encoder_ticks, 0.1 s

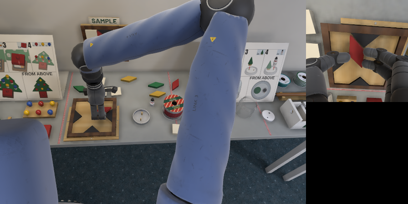R joints 124 3 -116 116 -55 20 3, 570 145 34, 0 -1 -100, -95 -31 0, 27, tips 0 -26 158, 15 23 160, -15 23 160. Torso joints 505. Base. Camera 78 -155 859, 59 8 -80, 23 -97 7
3457,2080,725,3367,1426,2280,2086,27,0,-26,158,15,23,160,-15,23,160,505,0,0,2048

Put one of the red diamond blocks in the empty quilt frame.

3452,2078,723,3367,1427,2273,2087,11,0,-20,155,15,18,158,-15,18,158,505,0,0,2048
